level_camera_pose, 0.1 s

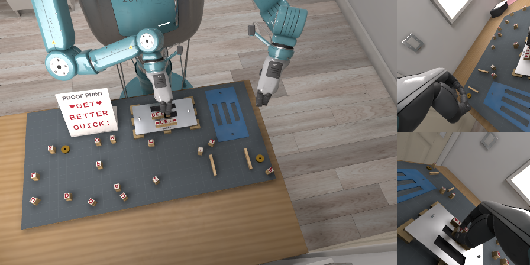R -65 812 468, 3 99 -14, 21 -14 -97, 2, tips 15 34 124, 16 59 125, 7 44 63. L 209 692 442, 0 100 0, 22 0 98, 0, tips 17 -42 106, 19 -54 107, 7 -44 68. Base. Camera 876, 4 90 43, 100 -5 0
R484703367503599486521486403002t500500500i500500500m500500500 L552673360500600500522500598000t500500500i500500500m500500500 B500500500

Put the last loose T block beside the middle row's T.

R484703367504599486520485403000t501510496i502490496m500500501 Lt500499500i500501499m499500499
